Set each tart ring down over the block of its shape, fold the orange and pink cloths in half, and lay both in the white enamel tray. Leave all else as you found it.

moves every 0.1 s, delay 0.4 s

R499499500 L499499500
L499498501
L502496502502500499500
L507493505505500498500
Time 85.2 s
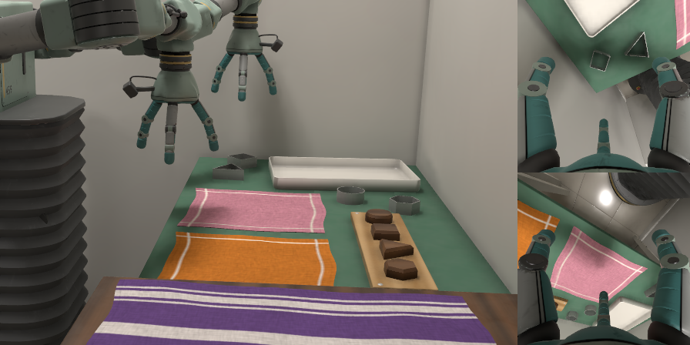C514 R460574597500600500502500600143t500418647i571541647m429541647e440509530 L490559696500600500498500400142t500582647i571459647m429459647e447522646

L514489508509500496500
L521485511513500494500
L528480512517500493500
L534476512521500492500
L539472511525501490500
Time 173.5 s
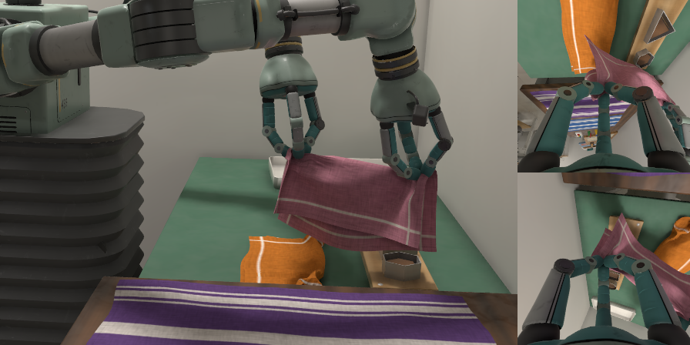C514 R557559506530594516414520547002t500491644i507504643m492505643e470511483 L515559529516594470584503554003t500510645i508496644m491495644e486512615

hold
hold
hold
B500502504
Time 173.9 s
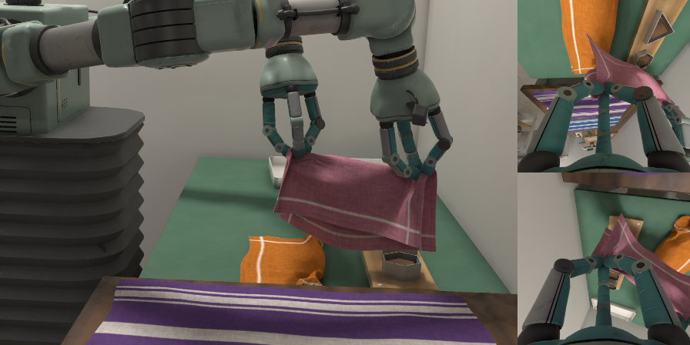C514 R557559507530594516414520547002t500491644i507504643m492505643e470511483 L515559530516594470584503554003t500510645i508496644m491495644e486512615

B501508516
B502516534
B502524551
B502529561
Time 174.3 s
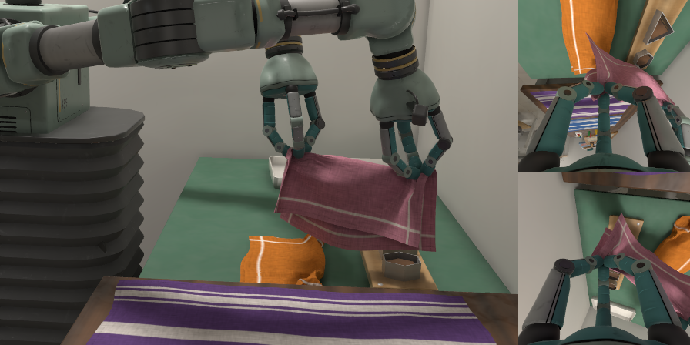C514 R557559507530594516414520547002t500491644i507504643m492505643e470511484 L515559530516594470584503554003t500510645i508496644m491495644e486512616

B502531563
B502528557
B501521544
B501512526
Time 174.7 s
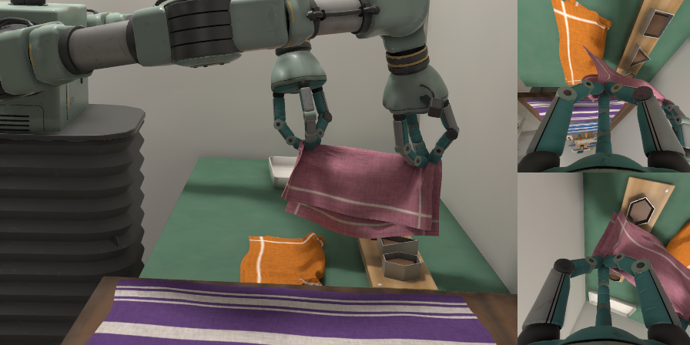C514 R568560539528594520408520535002t500491644i507504643m492505643e484511505 L522559557520594472576503565003t500510645i508496644m491495644e482512638

B501505513
B503507517
B506515533
B509524550
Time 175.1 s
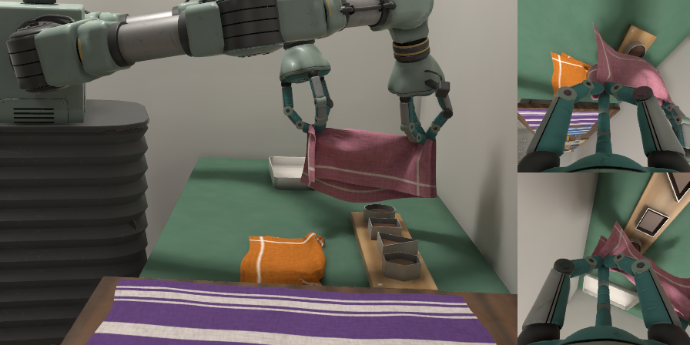C514 R572559574525594522405520523002t500491644i507504643m492505643e495511527 L525559585523594474567504574003t500510645i508496644m491495644e476512659

B510529560
B510530563
B509527557
B507521544
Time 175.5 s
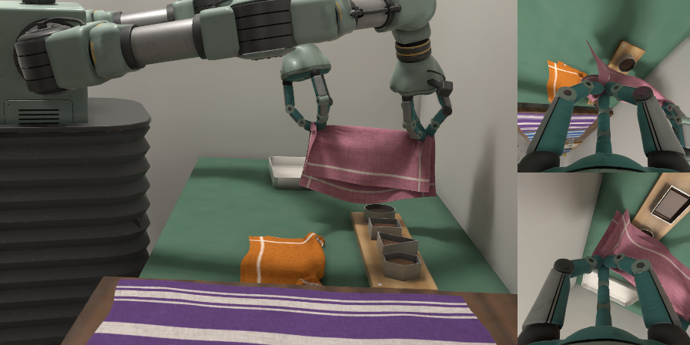C514 R576560593523594526403520515002t500491644i507504643m492505643e502511543 L528559600525594478560502580003t500510645i508496644m491495644e471512673

B504512526
hold
hold
hold
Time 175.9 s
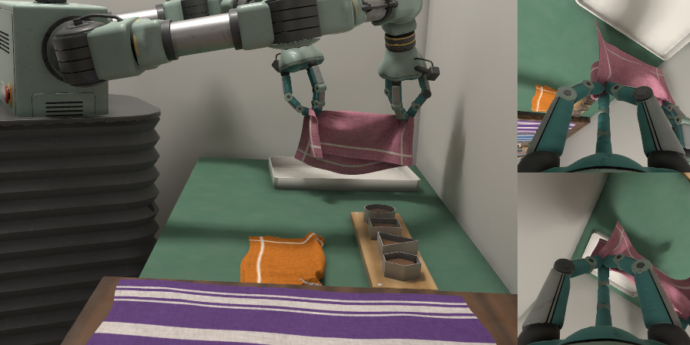C514 R575559639519594528402520498002t500491644i507504643m492505643e512511574 L527559639529594481546504589003t500510645i508496644m491495644e460512697

hold
hold
hold
hold
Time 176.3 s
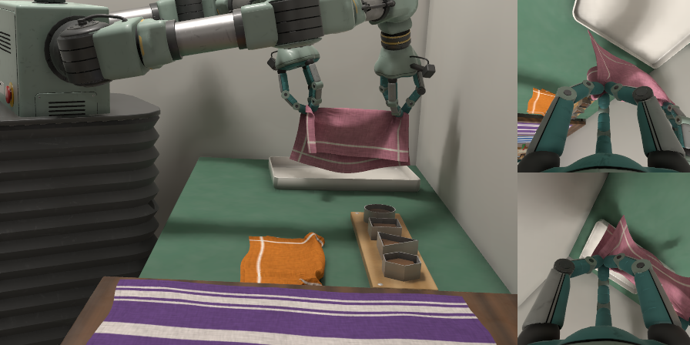C514 R575559641518594529402520497002t500491644i507504643m492505643e512511576 L527559639529594482545503589003t500510645i508496644m491495644e459512699

hold
hold
hold
hold
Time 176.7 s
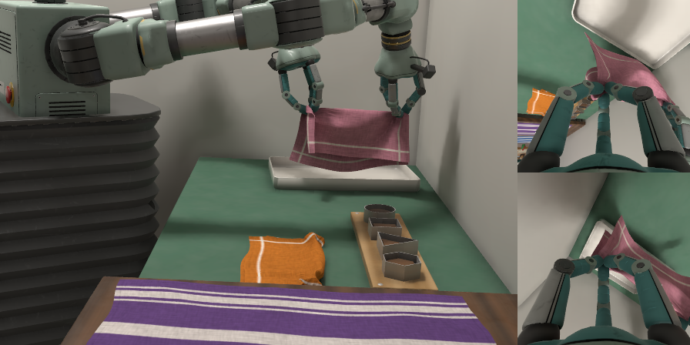C514 R575559642518594529402520497002t500491644i507504643m492505643e512511577 L527559641529594482545503589003t500510645i508496644m491495644e459512699

hold
hold
hold
hold
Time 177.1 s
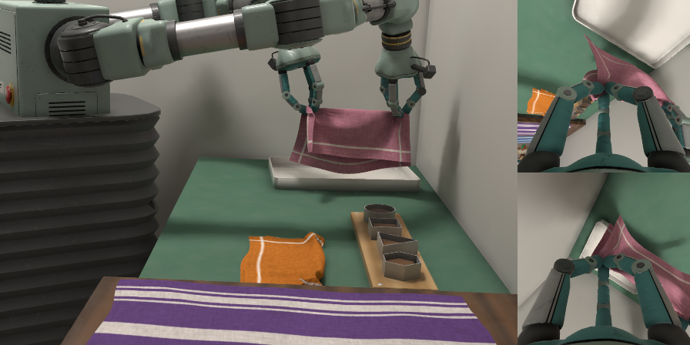C514 R575559642518594529402520497002t500491644i507504643m492505643e512511577 L527559640529594482545503589003t500510645i508496644m491495644e459512699

hold
hold
hold
R498509500 L498509501
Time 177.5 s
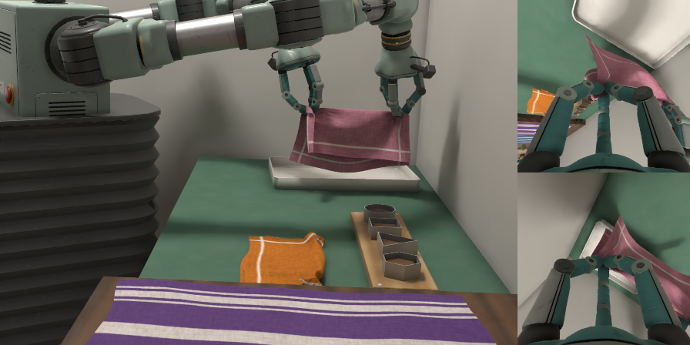C514 R575559642518594529402520497002t500491644i507504643m492505643e512511577 L527559640529594482545503589003t500510645i508496644m491495644e459512699

R498520502500499499500 L498521503500499500500
R498533509501499499500 L498534510502498502500
R498537519502499498500 L498539519504498503500
R496536528503499498500 L497537528506499504500
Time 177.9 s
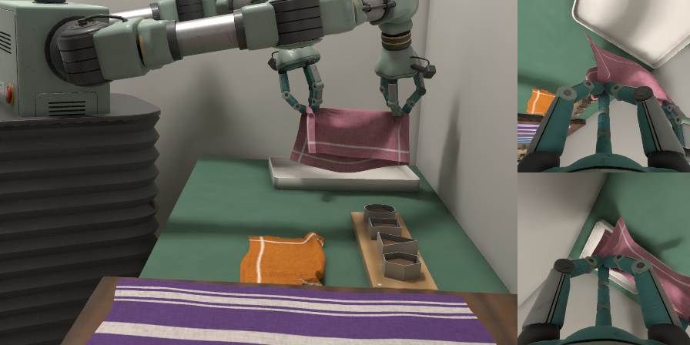C514 R575560642518594529402520497002t500491644i507504643m492505643e512511577 L527560640529594482545503589003t500510645i508496644m491495644e459513699

R495531534504500497500 L496533533507499505500
R494527536504500497500 L496528535508499505500
R494526536504500497500 L496527535509499506500
R495525535504500497500 L496527535509499506500
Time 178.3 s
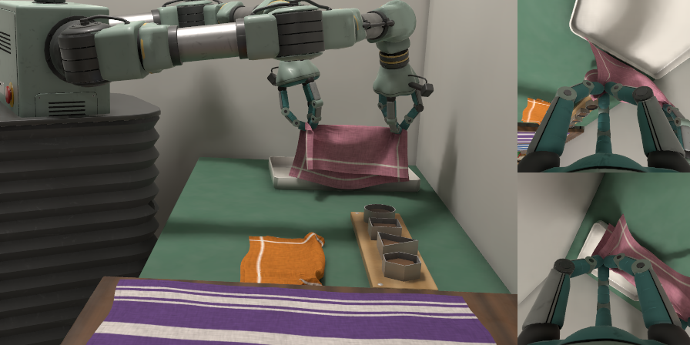C514 R576572646519593531402521496002t500491644i507504643m492505643e514518579 L527572645527595486543501590003t500510645i508496644m491495644e459519701

R495526535504500497500 L496527535509499506500
R495526535504500498500 L497527535509499505500
R494525536504500498500 L496527535509499505500
R495525536504500497500 L496527536509499505500
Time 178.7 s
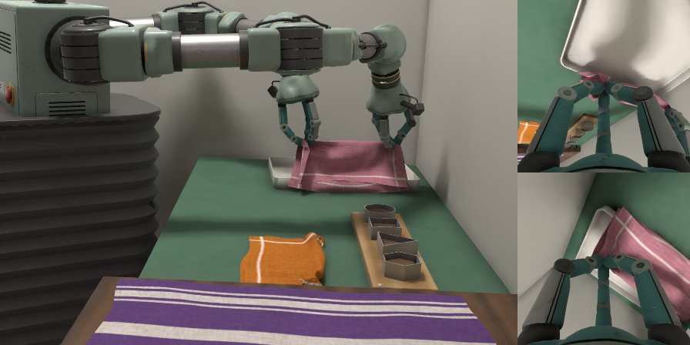C514 R575581659522591535403525497002t500491644i507504643m492505643e514525586 L526582657520598496543495590003t500510645i508496644m491495644e459522704

R494525535504500497500 L496526535508499506500
R495522531504500497500 L497523531508499505500
R495518526504500498500 L497519525506500504500
R496511516 L497512516504500502500
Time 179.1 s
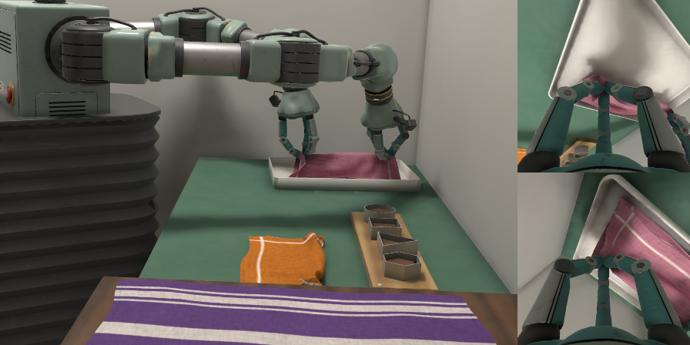C514 R574590671524589539404527498002t500491644i507504643m492505643e513532595 L526592669515599506542488590003t500510645i508496644m491495644e459525705

L497505508502500501500
hold
hold
hold
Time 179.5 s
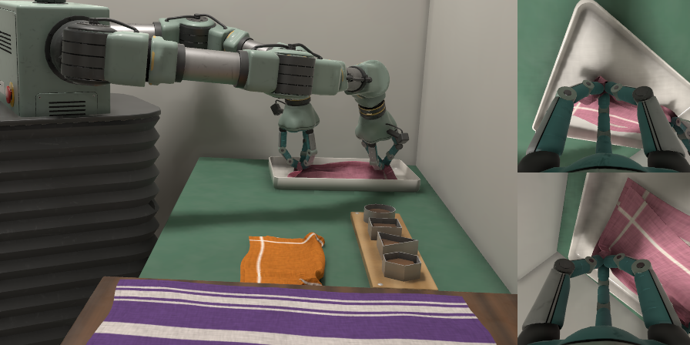C514 R574598681527587542405530499002t500491644i507504643m491505643e511537603 L526599679510599514543483589003t500510645i508496644m491495644e459528704

R498498500
Rt500506497i494496496m508496495 Lt500492495i490505494m508504495
R498497500t500495501i504502501m497502500 L499497501t500503499i501498499m498498500
Rt500483502i515509503m486509502 Lt500516501i514491502m486492502
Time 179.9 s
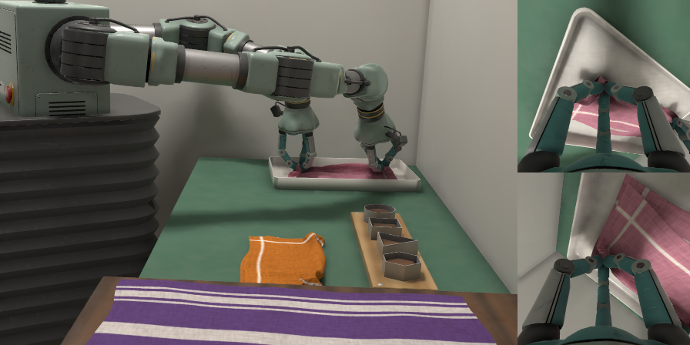C514 R574598681527586543405530499002t500491644i507504643m491505643e511538603 L526600679509598515542483589003t500510645i508496644m491495644e459528704

R498496499t500479503i519511504m482511504 L498496500t500520502i519488503m482489503
R497490499t500483502i516509503m484509503 L498490500t500517502i518490503
R497480498500501500500 L498479500500501500500i509495501
R493468489499506504500 L498465499500506501500t500502500
R487458473497513509500 L498454495499515503500
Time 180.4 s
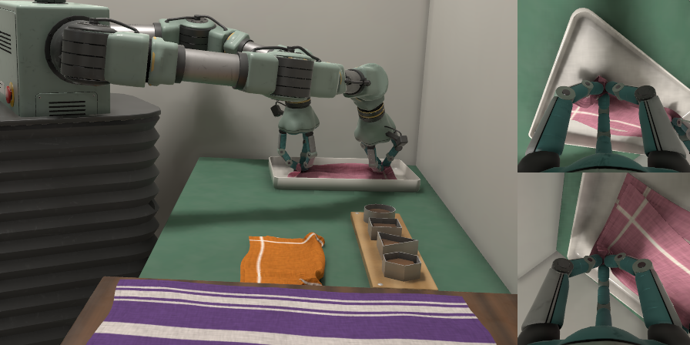C514 R574598681527586543405530499019t500481645i514508644m485509644e511538603 L526599680509598515542483589019t500519646i514492644m485492644e459528704

R481459455496522515500 L498456492499525505500
R476472442494529519500 L498470490498532507500
R473487435493534521500 L497486490498536507500
R473495433492536520500 L498495490497538507500
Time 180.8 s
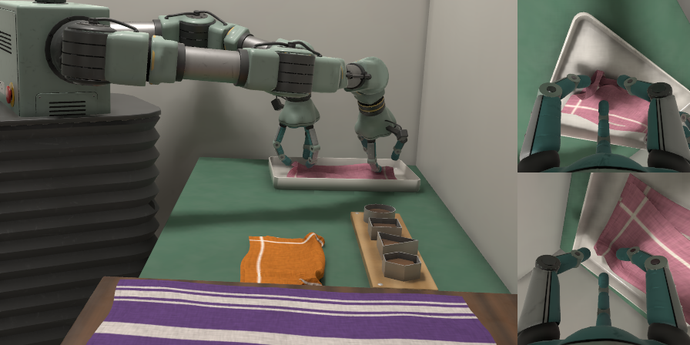C514 R573591679526587541404528502046t500469647i526515647m473515646e512532599 L526592679509599514546483587046t500531647i527485646m473485646e459522704

R473498432491537519500 L498498490497538506500
R472498432490538517500 L498499489497539505500
R472499432488538516500 L498499489496538504500
R472499433488538514500 L498499489496538504500
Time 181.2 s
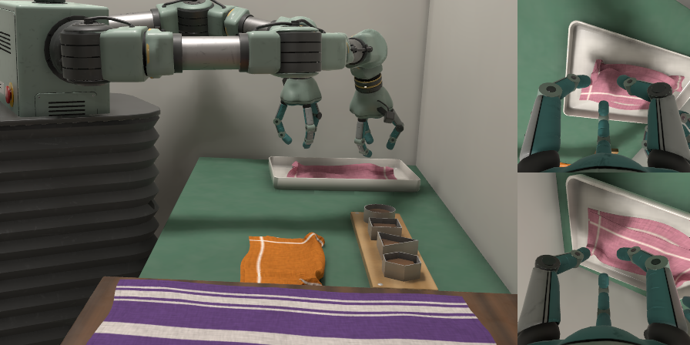C514 R565583660519594529406509533046t500469647i526515647m473515646e514523583 L525583676506599510575489565046t500531647i527485646m473484646e459517702

R475499440488534512500 L498499491496534504500
R480499452490527509500 L498499493497527503500
R486499468493518506500 L498498496498518501500
R492499483496510503500 L497499498499510500500
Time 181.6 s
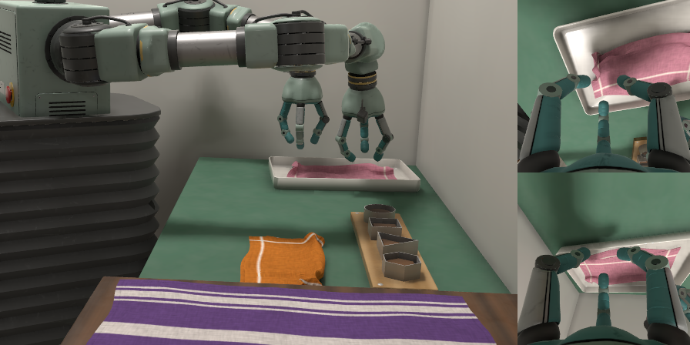C514 R555583637509599513429498570046t500469647i526515647m473515646e513519568 L525583672503600504596496527046t500531647i527485646m473484646e459517699

hold
hold
L498498501
hold
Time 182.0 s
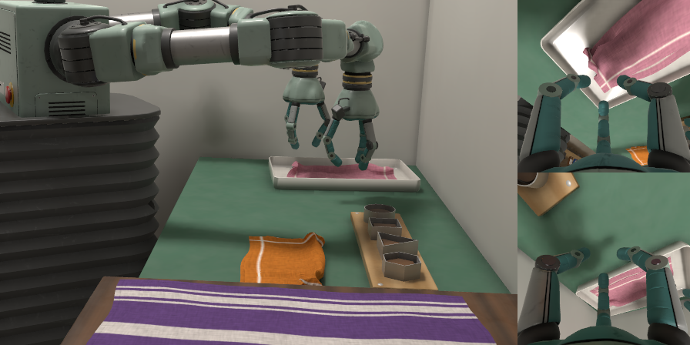C514 R549583622501600501453499588046t500469647i526515647m473515646e511518560 L525583669500600500600500497046t500531647i527485646m473484646e460517698

hold
hold
hold
L498499500
R499498501
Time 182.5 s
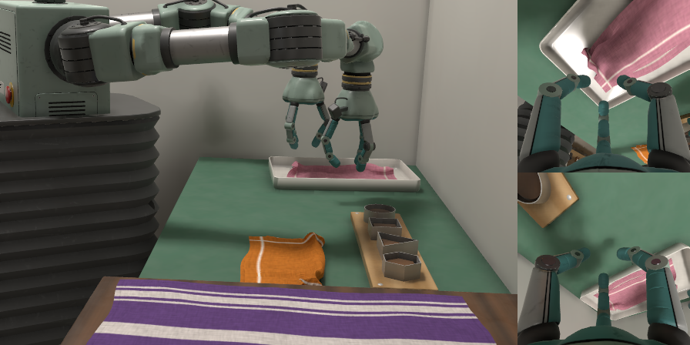C514 R548583621500600500455500589046t500469647i526515647m473515646e511518560 L525583669500600500600500495046t500531647i527485646m473484646e460517698

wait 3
B499498495
B496492482
B493483464
B489475448
B487471439
B487471438
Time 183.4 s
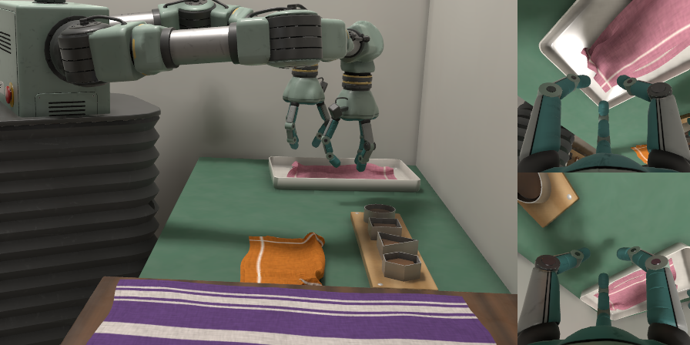C514 R548583619500600500456500590046t500469647i526515647m473515646e510518557 L525583668500600500600500494046t500531647i527485646m473484646e461517695

B488474445
B491481459
B495490477
B499494487
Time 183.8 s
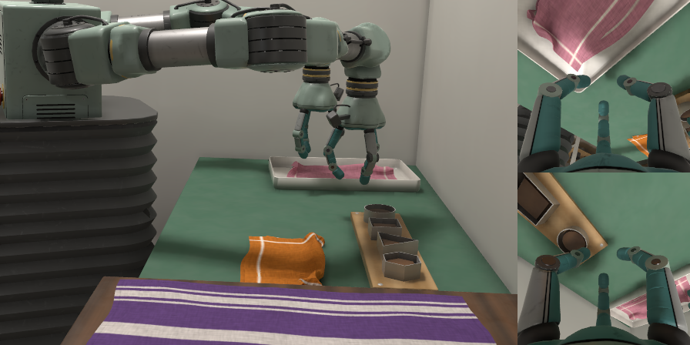C514 R546583583500600500470500595046t500469647i526515647m473515646e498518525 L531583634500600500598500479046t500531647i527485646m473484646e473517670

B499490480
B498481463
B496473447
B495468439
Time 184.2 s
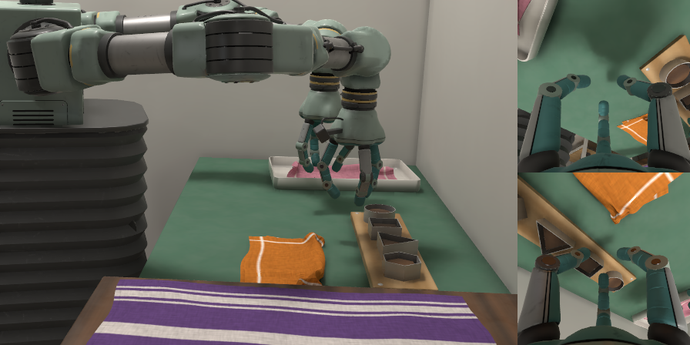C514 R541583559501600501480499598046t500469647i527515647m473515646e490517511 L531583612500600500595500469046t500531647i527485646m473484646e477517657

B494468439
B495472447
B497481462
B498491481
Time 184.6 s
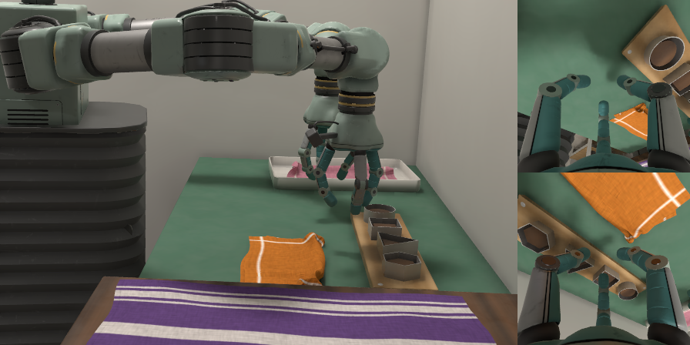C514 R536583534500600500492500600046t500469647i527515647m473515646e476518487 L532583588500600499591500458046t500531647i527485646m473484646e483517633

hold
hold
hold
hold
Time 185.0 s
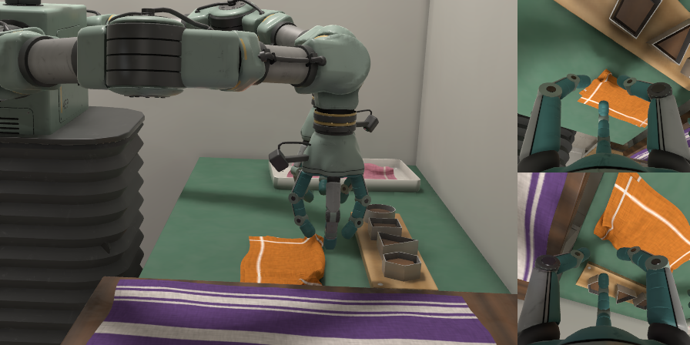C514 R524583502501600501505499600046t500469647i527515647m473515646e462517469 L528583556500600501584500446046t500531647i527485646m473484646e487517614

hold
hold
hold
hold
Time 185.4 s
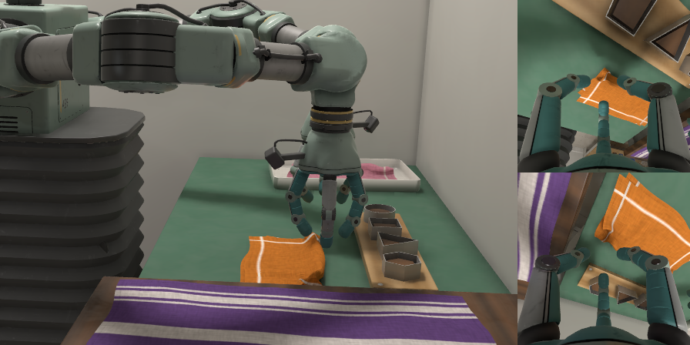C514 R525583504500600500505500600046t500469647i527515647m473515646e462518469 L529583557500600500584500446046t500531647i527485646m473484646e486517614

R498512501500501500500 L498513502500501500500
R497527499 L497528500
R496542498500502500500 L496542499500502500500
R496546499499502500500 L497546499500502500500
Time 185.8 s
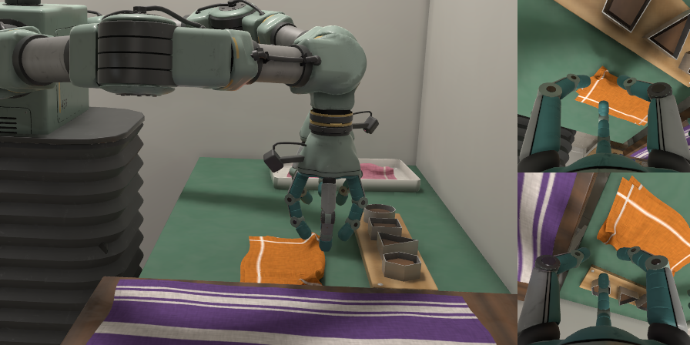C514 R524583503500600500506500600046t500469647i527515647m473515646e462518469 L528583556500600500584500446046t500531647i527485646m473484646e486517614

R497541500 L498541500
R497532501 L498532501
R498518501 L498519502
R498508501
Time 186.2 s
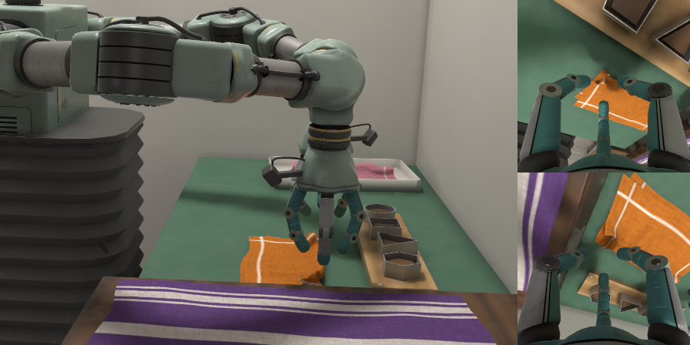C514 R524593502500600500507500600046t500469647i527515647m473515646e462524469 L528593556500600500583500444046t500531647i527485646m473484646e487525613

R499502500500500500500
R499502500i501501501 L499502501500501500500
Ri502501501 L499502501
Lm499499502
